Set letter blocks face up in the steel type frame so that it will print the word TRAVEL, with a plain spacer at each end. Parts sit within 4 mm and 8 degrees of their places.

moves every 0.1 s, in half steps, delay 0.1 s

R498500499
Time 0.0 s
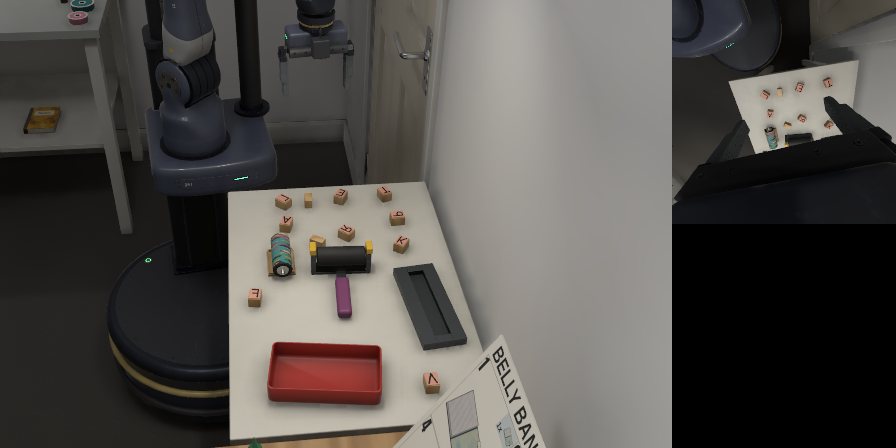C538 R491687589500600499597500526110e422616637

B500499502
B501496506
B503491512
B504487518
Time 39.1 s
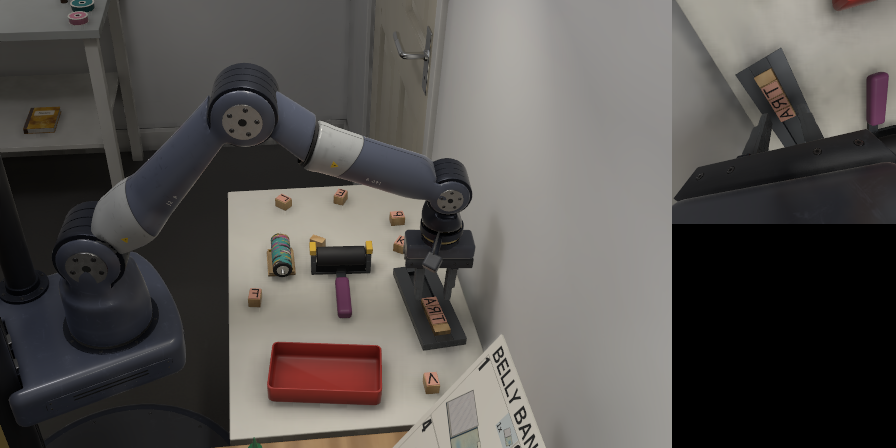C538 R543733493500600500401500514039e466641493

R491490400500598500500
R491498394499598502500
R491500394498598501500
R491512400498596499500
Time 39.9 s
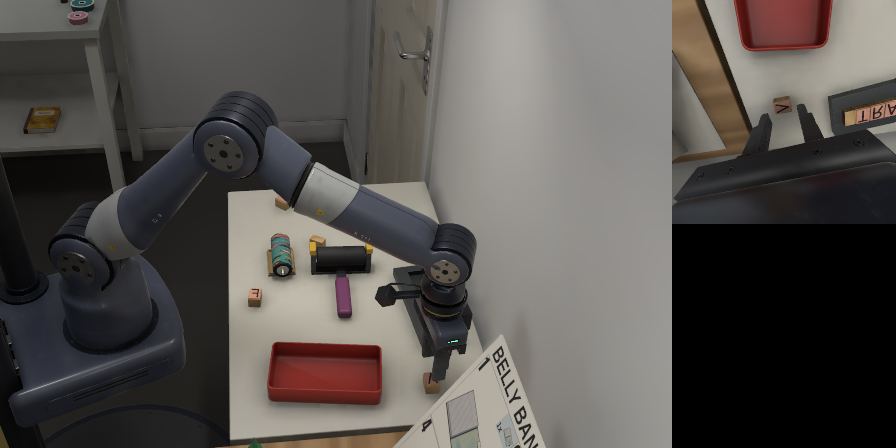C538 R541738458500600501480499598039e466643477

R498506499
R500498500500500500500
hold
hold
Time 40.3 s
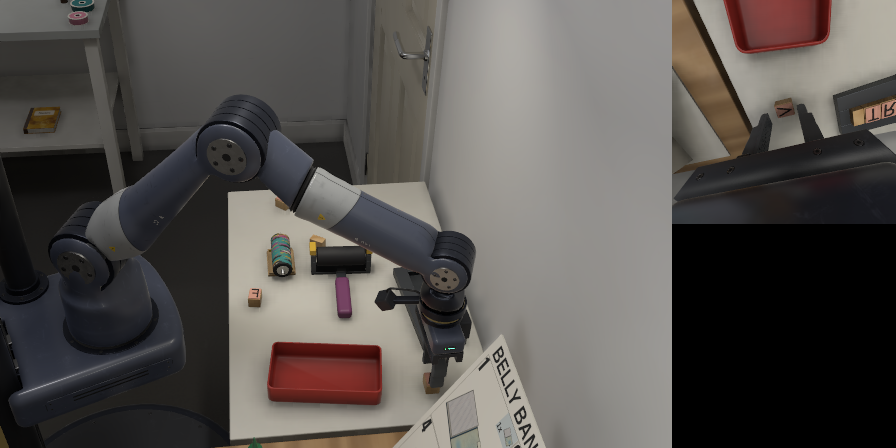C538 R541740458500600500484500599039e468644476

R499512502500504500500
R499524502500506500500
R499524502500504500500
R500516500
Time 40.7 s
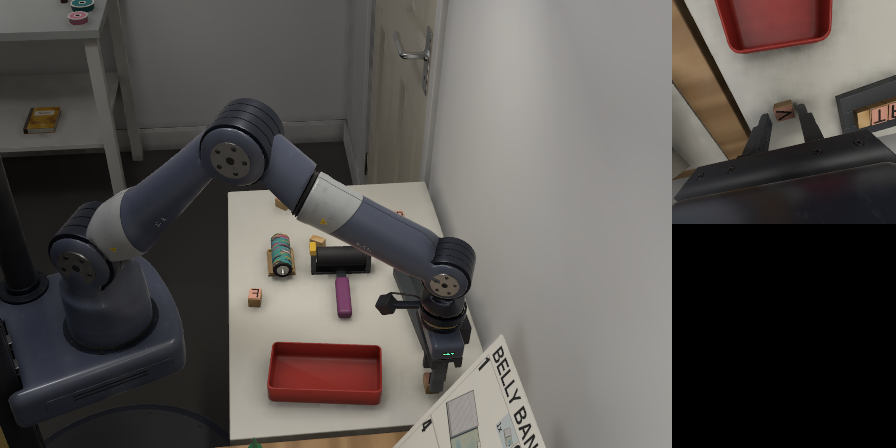C538 R541744458500600500487500599039e469646476

R500510500
R498506499500500500477
hold
R498500499
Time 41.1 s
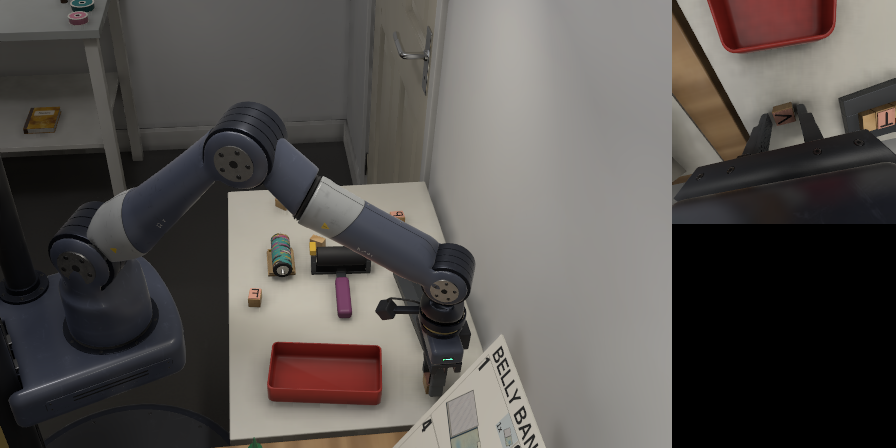C538 R541746458500600500487500599034e470647476

hold
hold
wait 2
R499476502500494500500
R500450506499482498500
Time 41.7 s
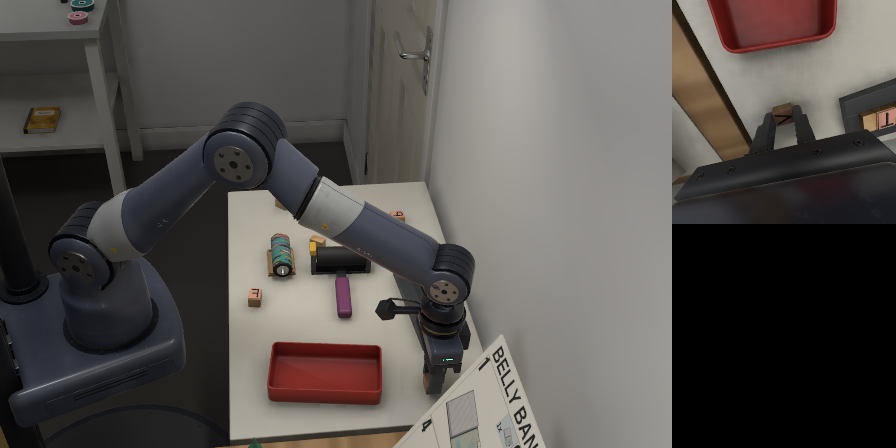C538 R541746458500600500487500599027e470647476

R499434535497450497500
R498436568494418498500
R501458596493404496500
R502486610493402494500
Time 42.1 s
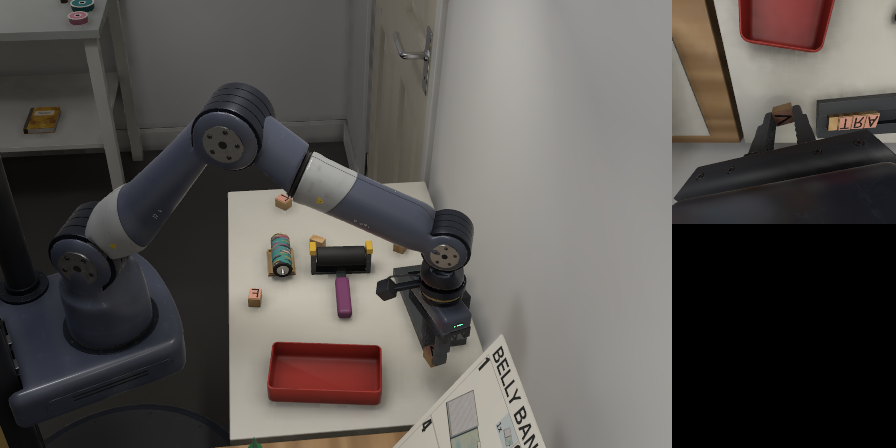C538 R541733466502600498452503588027e465641481

R502498618496400493500
R502500618498400493500
R503504615498402491500
R501512606500408492500
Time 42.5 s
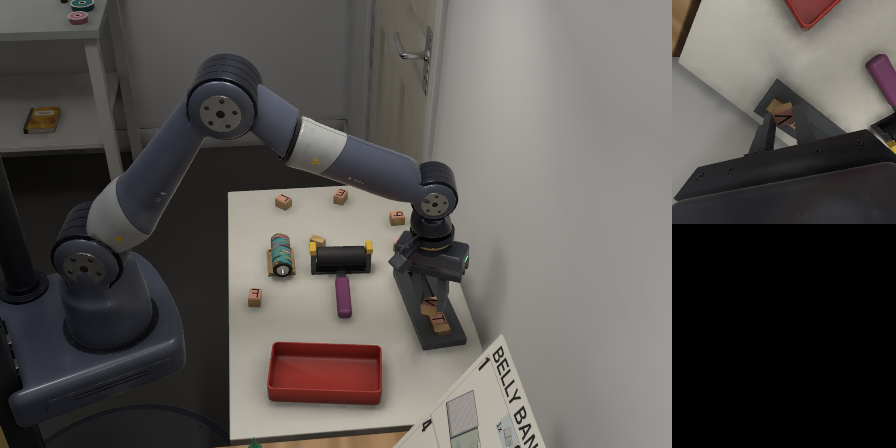C538 R542732491509600497405509531027e461636492

R499522572502434494500
R499530535503462497500
R499522510502484499500
hold
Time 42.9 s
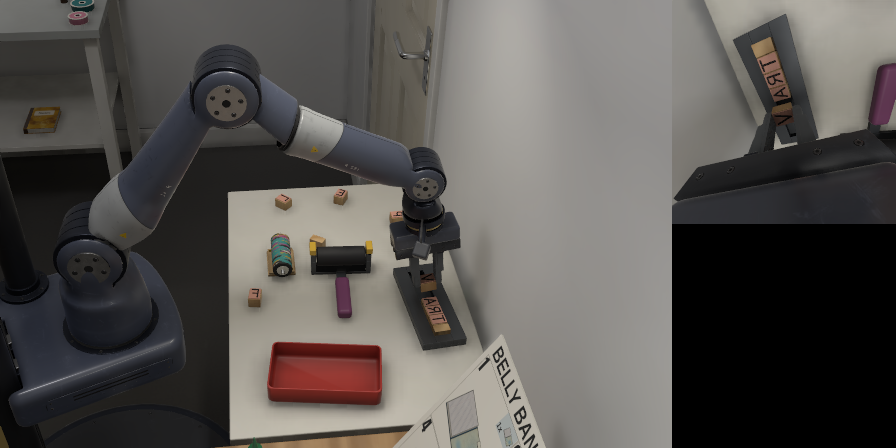C538 R542736507513599503403513480027e462637498

hold
hold
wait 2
R500502500
R500508500
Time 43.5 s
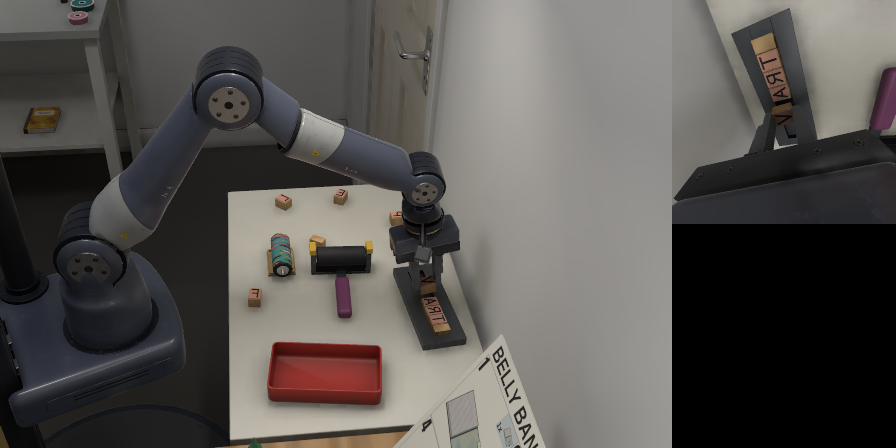C538 R542738507513599503403514479027e462637498

R498510499
R499510498
R499510498
R499510498
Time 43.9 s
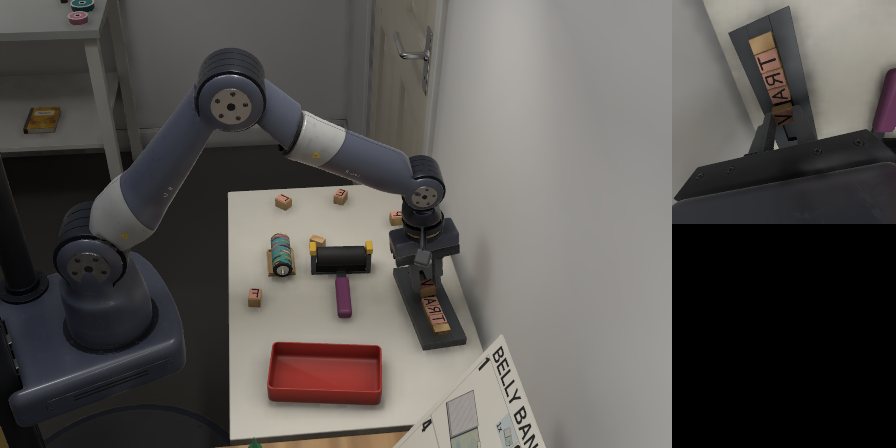C538 R542740507513599503403514479027e463638498

R496508499
hold
R496500499499500504500
R499500498496500515500
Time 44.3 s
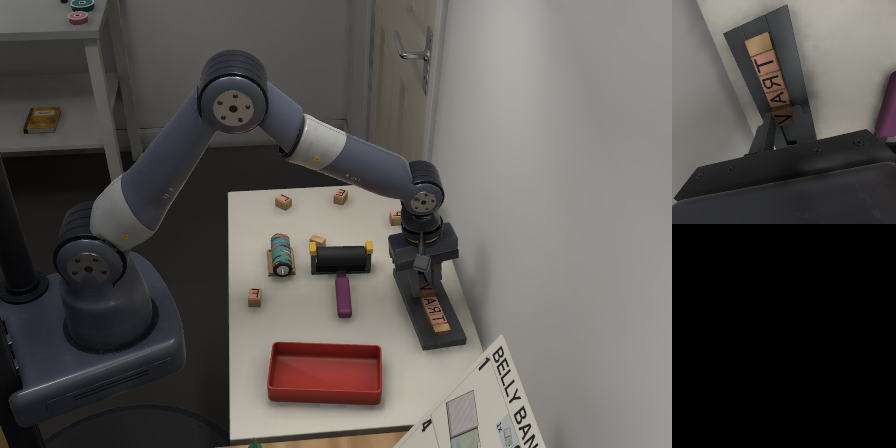C538 R542742507513599503403514479027e464639498

R501504498495500519500
R501508496496500515500
R501508496499500510500
R501508496
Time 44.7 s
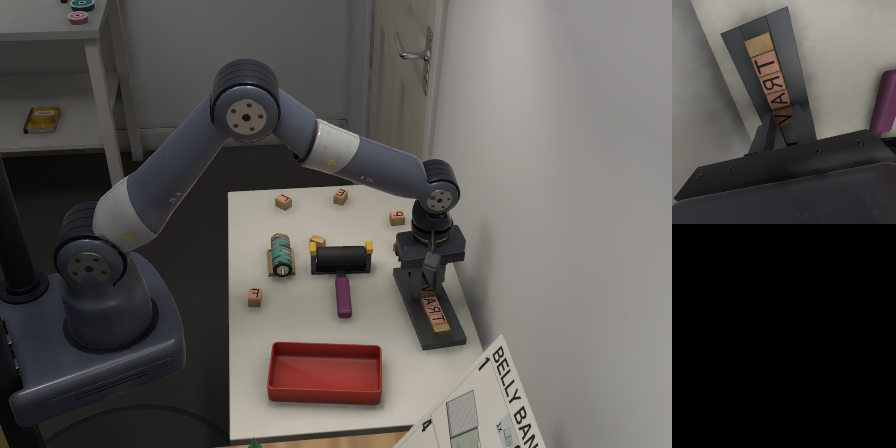C538 R542743507502600500402502479027e468643499

R499508498500500500512
hold
hold
hold
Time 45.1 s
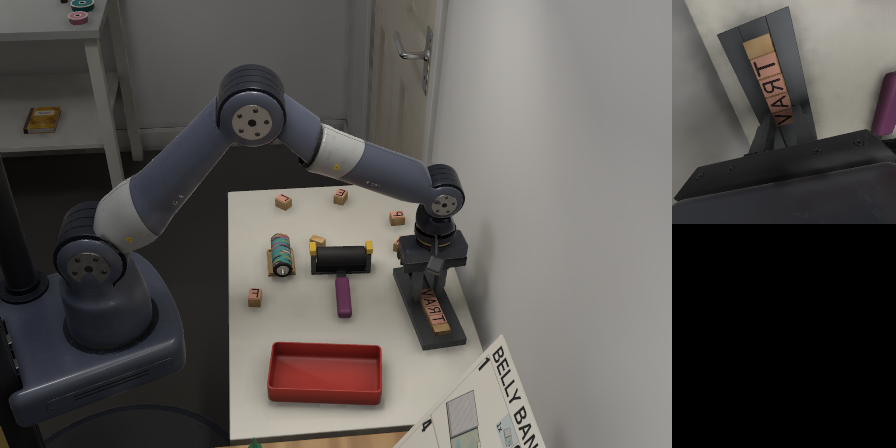C538 R543744506500600500402500479027e470645499

hold
hold
hold
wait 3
R500474500
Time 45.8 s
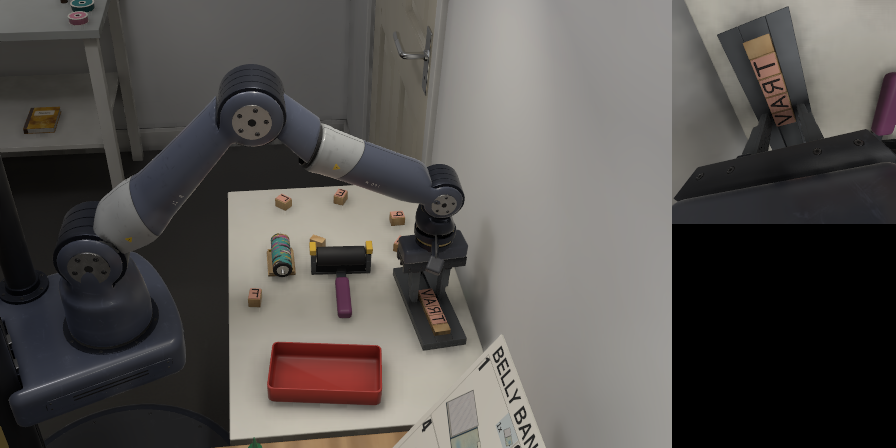C538 R543744506500600500402500479039e470645499

R499448502500496500500
R494418507500484500500
R489402520500474500500
R472424552500468500500
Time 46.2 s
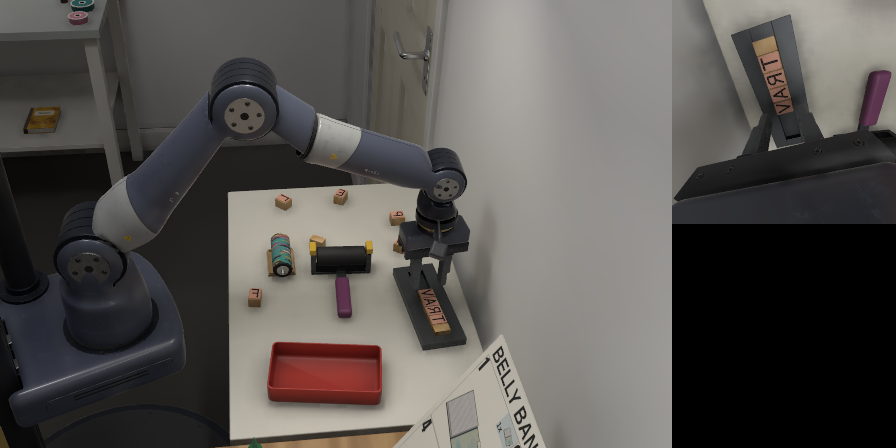C538 R542734507500600500404500473039e466641499

R455460585500468500500
R446484602500468500500
R446496603500470500500
R445500605500470500500
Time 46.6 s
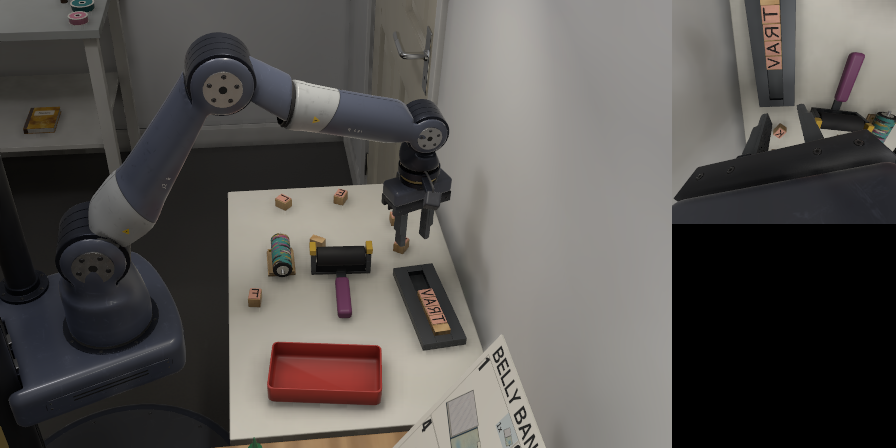C538 R534723524501600500413500451039e457634505

R443498605501468502500
R443498605501468502500
R446500603500470500500
R445498605500468500500
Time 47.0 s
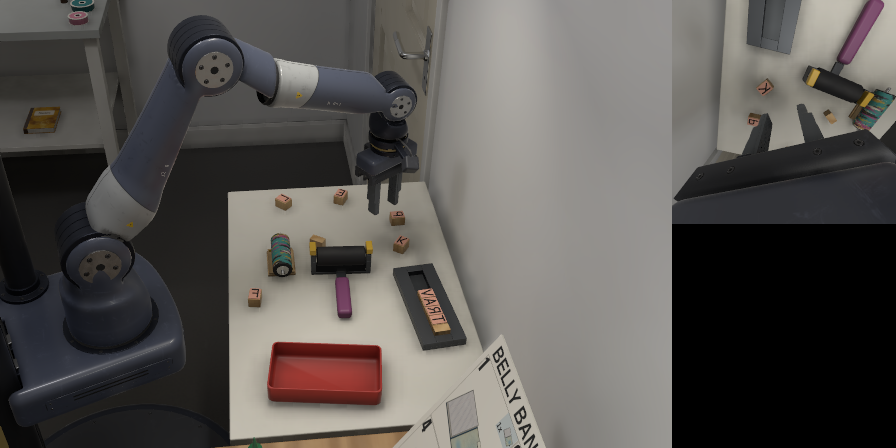C538 R520723550500600499429499430039e450632517

R445498605502468501500
R445502605502468501500
R447512600502470501500
R459544576502470501500
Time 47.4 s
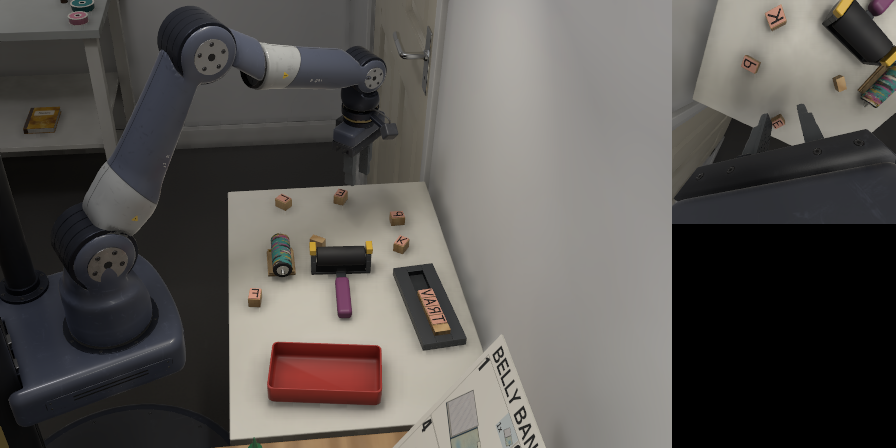C538 R510723570500600499446500416039e447633525

R475574547502472501500
R486572521502482501500
R495552505500492500500
R499524496500496500500
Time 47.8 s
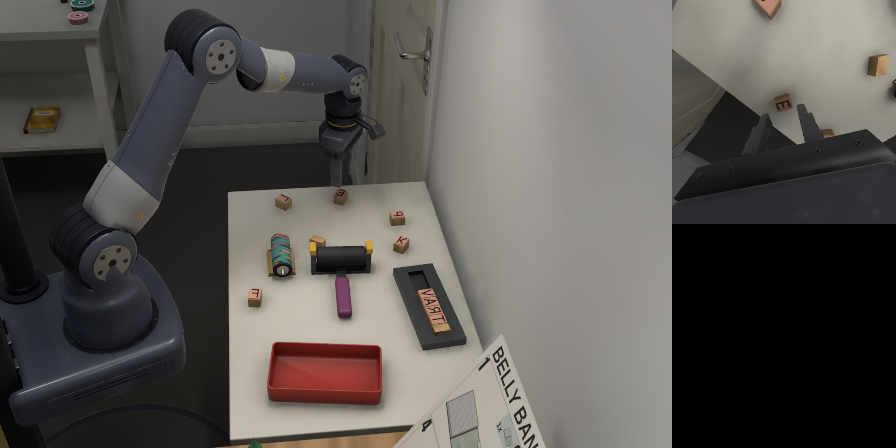C538 R503737583500600500463500407039e449639534

hold
R501498498
hold
R501500498
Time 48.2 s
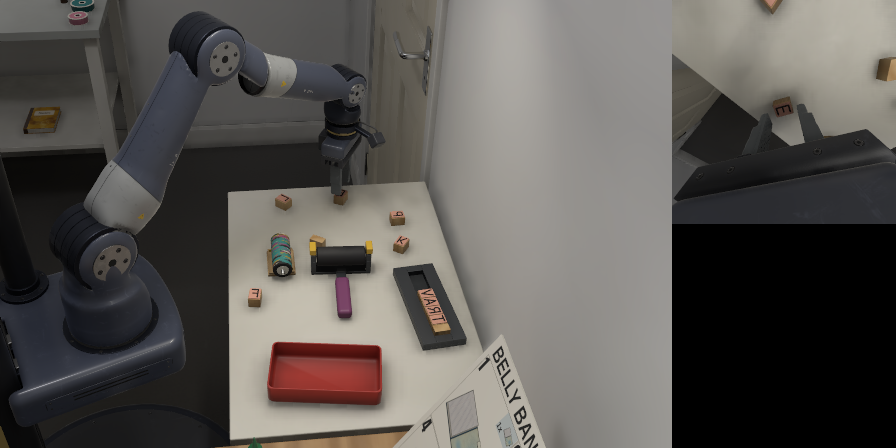C538 R503740583500600500465499406039e449640534

R499510498
R501522498500498500500
R500522500
R498516499
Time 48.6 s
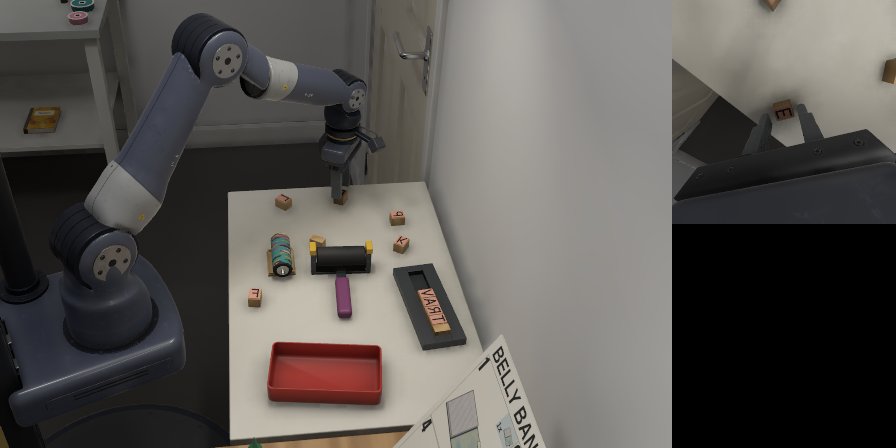C538 R504743583500600499466499406039e450641535

R499510498
R501504498502500499477
R501502498
R499500498500500500500
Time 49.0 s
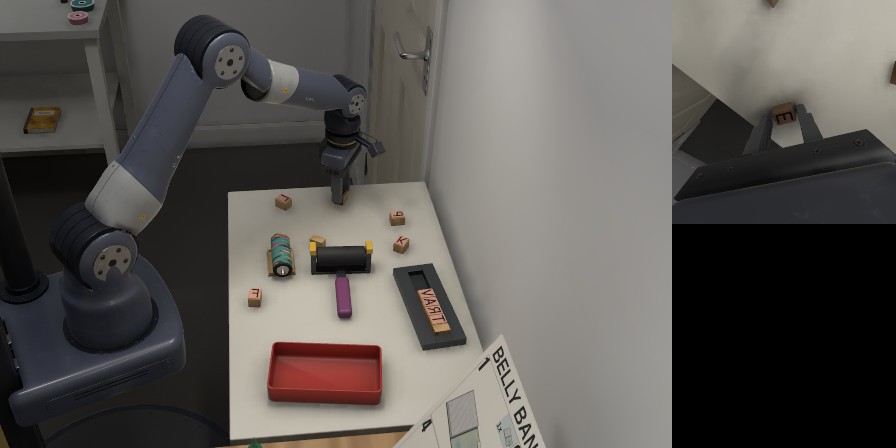C538 R504745583500600500466500406028e451642535

hold
R499500498
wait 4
R499476498500502500500
R502450492500506500500
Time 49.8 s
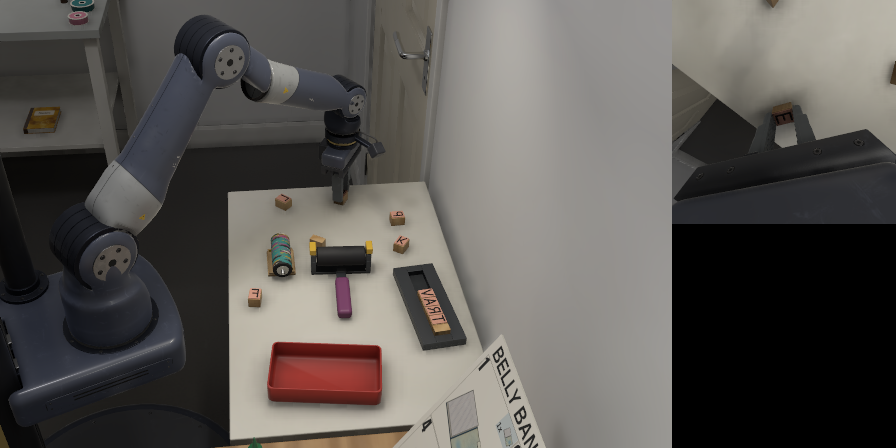C538 R504745583500600500465500406027e450641535

R517434467502520499500
R533436436505534497500
R547458411505540497500
R553486394505542497500
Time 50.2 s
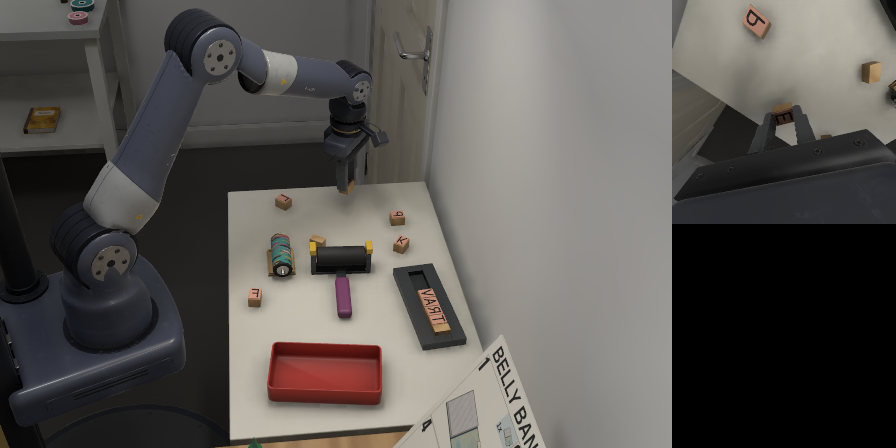C538 R509732574502600503449503414027e449635525

R557498387505542497500
R559498387503542495500
R558498391502542494500
R556500391502542494500
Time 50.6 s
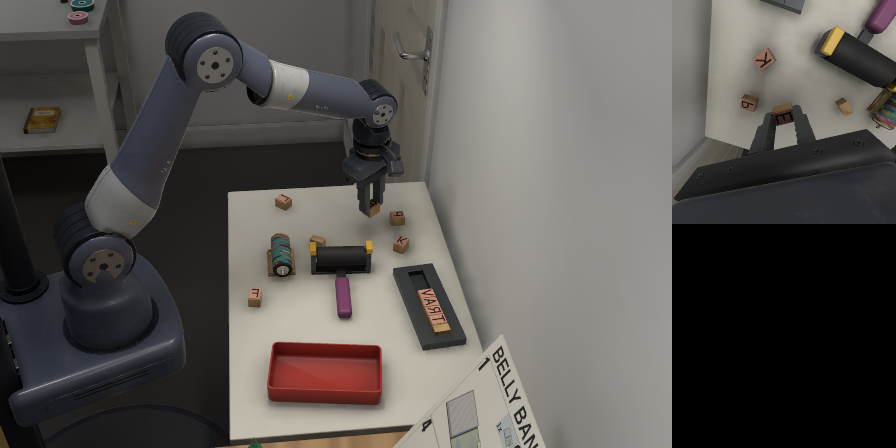C538 R520731552505600505427507432027e451633516

R557500389503542495500
R556500391503540495500
R556504393502540494500
R551512402500538494500
